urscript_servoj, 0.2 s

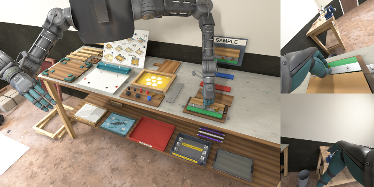R joints 44 36 -16 94 76 -71 1, 630 -200 429, 9 51 -86, 84 43 34, 96, tips 15 -12 123, 21 106 124, 4 106 125, -13 107 122. L joints -44 85 -1 100 71 -10 5, 394 508 55, 1 0 -100, -98 21 -1, 0, tips 19 -42 123, 16 -61 124, 7 -45 63, -10 -43 56. Torso joints 514. Base. Camera 1230 104 869, -79 3 -62, 11 99 -9
servoj([0.7641, 0.6278, -0.2806, 1.6415, 1.3225, -1.2314, 0.0107]) # right
rq_move(0) # right
set_thumb([0.015, -0.012, 0.123]) # right
set_index([0.021, 0.106, 0.124]) # right
set_middle([0.004, 0.106, 0.125]) # right
set_ring([-0.013, 0.107, 0.122]) # right
servoj([-0.7599, 1.4802, -0.0200, 1.7369, 1.2436, -0.1684, 0.0836]) # left
rq_move(255) # left
set_thumb([0.019, -0.042, 0.123]) # left
set_index([0.016, -0.061, 0.124]) # left
set_middle([0.007, -0.045, 0.063]) # left
set_ring([-0.010, -0.043, 0.056]) # left
set_torso([0.514])
set_base([0.000, 0.000, 0.0000])

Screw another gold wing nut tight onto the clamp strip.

servoj([0.7635, 0.6289, -0.2799, 1.6417, 1.3234, -1.2320, 0.0101]) # right
servoj([-0.6677, 1.4356, -0.0732, 1.6969, 1.6953, -0.2282, -0.4844]) # left
set_thumb([0.015, -0.046, 0.121]) # left
set_index([0.016, -0.057, 0.123]) # left
set_middle([0.007, -0.044, 0.063]) # left
set_ring([-0.010, -0.042, 0.056]) # left
set_base([0.000, 0.000, -0.0003])
